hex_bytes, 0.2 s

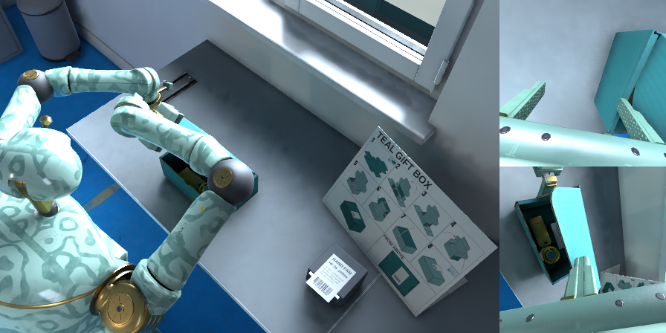R -179 966 772, 43 81 41, 57 -59 57, 0. L -281 1162 928, 12 98 -13, 70 -17 -69, 110. Base. Camera 1261, 0 82 57, 100 0 0

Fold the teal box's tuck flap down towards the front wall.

82580C8BE81F800811FFF800800800800800800000800800800
